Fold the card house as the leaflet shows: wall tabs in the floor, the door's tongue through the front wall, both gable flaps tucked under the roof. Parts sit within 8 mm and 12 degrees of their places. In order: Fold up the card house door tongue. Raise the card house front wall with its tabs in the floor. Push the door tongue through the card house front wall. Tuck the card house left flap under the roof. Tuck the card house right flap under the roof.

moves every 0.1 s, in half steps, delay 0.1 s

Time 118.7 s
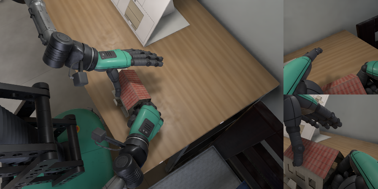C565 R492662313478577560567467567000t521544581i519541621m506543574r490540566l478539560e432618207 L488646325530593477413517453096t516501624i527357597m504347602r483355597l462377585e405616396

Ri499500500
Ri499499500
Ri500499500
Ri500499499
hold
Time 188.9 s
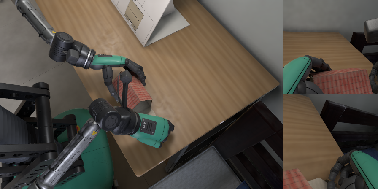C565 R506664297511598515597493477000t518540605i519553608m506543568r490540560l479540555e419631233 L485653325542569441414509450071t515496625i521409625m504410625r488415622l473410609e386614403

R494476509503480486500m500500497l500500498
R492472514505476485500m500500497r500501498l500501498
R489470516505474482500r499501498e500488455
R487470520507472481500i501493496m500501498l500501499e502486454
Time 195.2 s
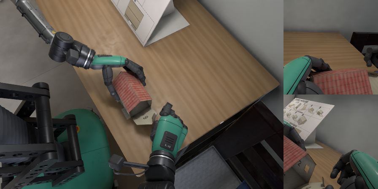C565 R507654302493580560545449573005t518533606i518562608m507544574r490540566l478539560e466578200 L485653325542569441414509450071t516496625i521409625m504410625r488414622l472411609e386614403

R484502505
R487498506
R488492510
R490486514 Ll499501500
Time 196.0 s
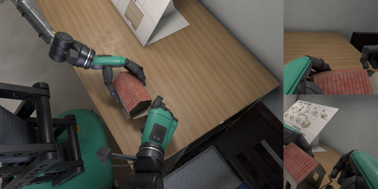C565 R501651307493580560545449573005t518533607i518562608m507544574r490540566l478539560e465578198 L485653325542569441414509450071t515496625i521409625m504410625r488414622l472411609e386614403

R489496509
R490500506 Ll500499500
R493502504i500499500
R495500503
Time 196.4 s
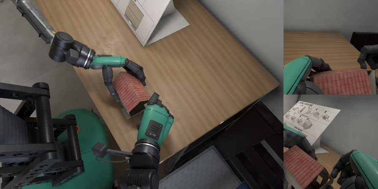C565 R500650308493580560545449573006t517532606i518562608m507544574r490540566l478539560e464579198 L485653325542569441414509450071t516496625i521409625m504410625r488414622l472410609e386614403

R495500503
R496500505i500499500
R496500505t500501500
R496500505
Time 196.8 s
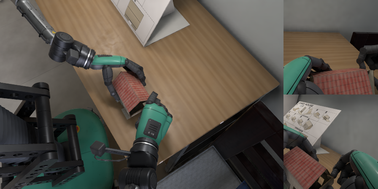C565 R499650309493579560545448573006t517532606i518562608m507544574r490540566l478539560e464580198 L485653325542569441414509450071t515496625i521409625m504410625r488414622l472410609e386614403

R498500504
R498498504
Rt501500500i500498500
hold
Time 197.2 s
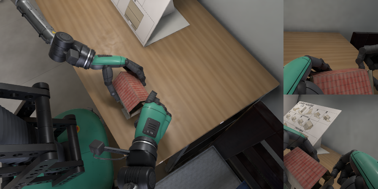C565 R498650309493580560545449573006t517532607i518562608m507544574r490540566l478539560e464580198 L485653325542569441414509450071t515496625i521409625m504410625r488414622l472410609e386614403

hold
R499498506
R498496508i500499499
R501492509
R504488510t501502499
R502490511t501502499
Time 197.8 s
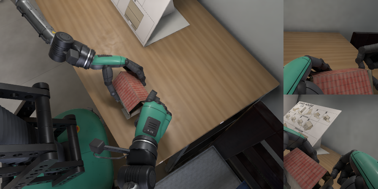C565 R499649310493579560545449573005t517532607i518560607m507544574r490540566l478539560e464580199 L485653325542569441414509450071t516496625i521409625m504410625r488414622l472410609e386614403

R499494510
R498496508t501501500
R498496508i500501500
R496496509 Lt498486500l501500500
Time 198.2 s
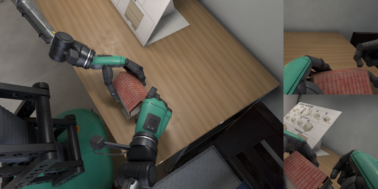C565 R498648312493580560545449573005t517532606i518561607m507544574r490540566l478539560e465580199 L485653325542569441414509450071t516496625i521409625m504410625r488414622l472411609e386614403

R496496509
hold
R497498507t502501500
hold
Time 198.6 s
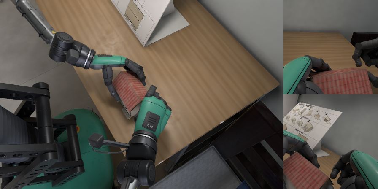C565 R498647312493580560545449573005t517532606i518562607m507544575r490540566l478539560e464580199 L485653326542569441414509450071t515496625i521409625m504410625r488415622l472410609e386614403

hold
R499498506t503501500
R504498500
R509498492
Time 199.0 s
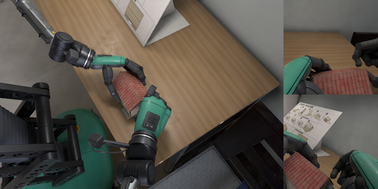C565 R498648312493580560545449573005t517532606i518562607m507544575r490540566l478539560e465580199 L485653326542569441414509450071t515496625i521409625m504410625r488414622l473410609e386614403

R514496481t503501500
R518496472t500500501
R524490463t499499500
R527486457t498499500
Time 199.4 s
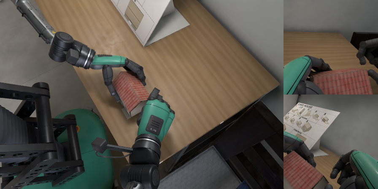C565 R501647308493579560545448573005t519533607i518562607m507544575r490540566l478539560e465576197 L485653326542569441414509450071t516495625i521409625m504410625r488414622l473410609e386614403

R528482451e500460488
R526484455t499500500e498466489
R518488472
hold
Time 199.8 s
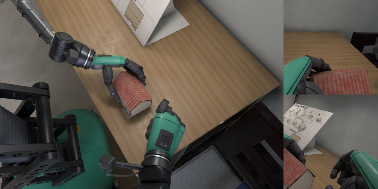C565 R506643299493579561545448573006t518532606i518562607m507544575r490540566l478539560e464570195 L485653326542569441414509450071t516495625i521409625m504410625r488414622l473410609e386614403

R502500499
L500510500
hold
hold
R505488492t500494500i499506500 L500506500t498493500i500504500m500501500r500501500
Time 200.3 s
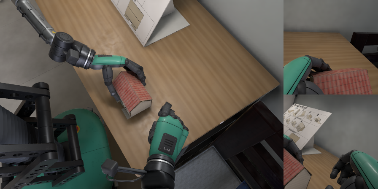C565 R507643298493579560545448573006t518532607i518562607m507544575r490540566l478539560e464570195 L485653326542569441414509450071t516495625i521409625m504410625r488414622l473410609e386614403

R511476484t499490499i498511500 L500504500t500501500i500501500m500501500r500501500
R513470480t497486501i498515500 Li500499500m500499500r500499500l500499500
R512470478t498488502i498512501 Lt500501500i500498500m500498500r500498500l500498499
R510470479 Lt500501500i500498500m500497500r500497500l500497499
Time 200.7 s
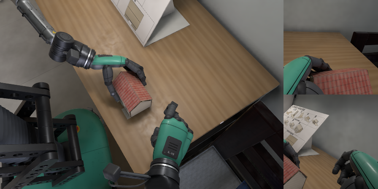C565 R509638294493579560545448573028t515518607i516577608m507544575r490540566l478539560e462566193 L485654326542569441414509450075t516498624i521407625m504409625r488413622l473410609e386614403

R510470479 L498500501t500502500i500497500m500497500r500497500
R512470481i500500501 L494486509t499509500i500492500m500492500r500488500l499490496
R512472481 L488472519t499513499i500491500m500487500r500486500l500489495
R507482489e490496492 L484466524501500502500t500511499l500492496
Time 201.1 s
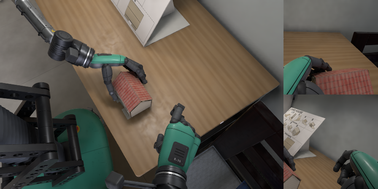C565 R511631290493579561545448573032t515515608i516579609m507544575r490540566l478539560e459562190 L484651327542569441414509450093t515507624i521398625m504399626r488401622l472401605e385612405

R502494496e496504498 L484466527i500496499r500493500l500494497
L481458533504500502500r500495500
L475450542506500506500
L467446549509500506500
